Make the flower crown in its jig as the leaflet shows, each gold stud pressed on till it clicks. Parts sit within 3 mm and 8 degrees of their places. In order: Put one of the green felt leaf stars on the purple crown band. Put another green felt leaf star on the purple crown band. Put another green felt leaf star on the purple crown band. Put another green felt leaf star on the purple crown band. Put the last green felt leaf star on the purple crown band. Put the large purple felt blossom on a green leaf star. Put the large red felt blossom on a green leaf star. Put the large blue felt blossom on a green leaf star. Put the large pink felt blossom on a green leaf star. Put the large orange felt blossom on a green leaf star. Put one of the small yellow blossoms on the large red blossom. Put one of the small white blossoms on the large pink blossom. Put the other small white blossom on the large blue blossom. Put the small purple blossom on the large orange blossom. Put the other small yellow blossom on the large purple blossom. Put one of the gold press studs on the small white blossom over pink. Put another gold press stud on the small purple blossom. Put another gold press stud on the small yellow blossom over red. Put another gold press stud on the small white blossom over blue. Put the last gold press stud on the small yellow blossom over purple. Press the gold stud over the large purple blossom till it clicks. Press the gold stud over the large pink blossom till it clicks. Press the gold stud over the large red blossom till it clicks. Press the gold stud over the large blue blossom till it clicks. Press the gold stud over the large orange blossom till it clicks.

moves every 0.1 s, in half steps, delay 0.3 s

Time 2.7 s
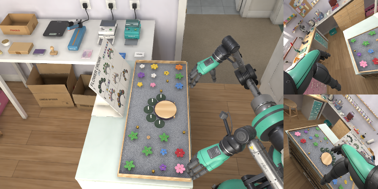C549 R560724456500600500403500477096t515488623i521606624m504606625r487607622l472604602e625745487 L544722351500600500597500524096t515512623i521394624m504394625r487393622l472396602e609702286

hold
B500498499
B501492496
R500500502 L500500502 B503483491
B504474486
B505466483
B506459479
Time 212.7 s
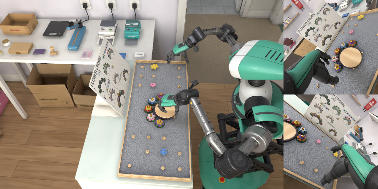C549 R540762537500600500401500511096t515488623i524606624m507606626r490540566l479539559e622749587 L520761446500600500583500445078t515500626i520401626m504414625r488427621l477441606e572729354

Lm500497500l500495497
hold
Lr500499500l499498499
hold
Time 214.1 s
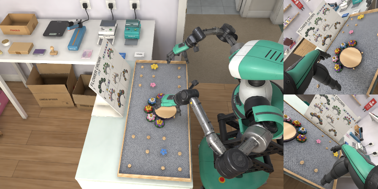C549 R540762537500600500401500511096t515488623i524606624m507606626r490540566l479539559e622749587 L520761446500600500583500445096t515512623i521398625m504394625r488393621l472396602e572729354

done
